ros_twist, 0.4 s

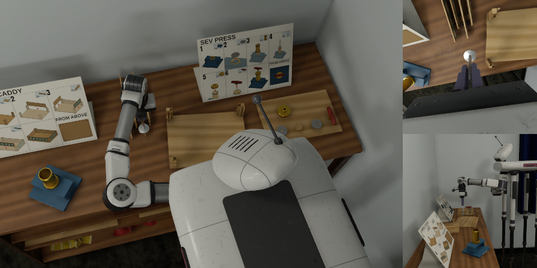R 613 210 268, 0 -1 -100, -7 -100 1, 9. Base. Camera -166 280 1714, 40 -16 -90, -30 -95 4

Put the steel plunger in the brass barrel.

twist: {linear: {x: -0.045, y: 0.267, z: 0.023}, angular: {x: 0.00, y: 0.00, z: 0.28}}
gripper: {position: 0.000}
cmd_vel: {linear: {x: 0.000, y: 0.000}, angular: {z: 0.000}}
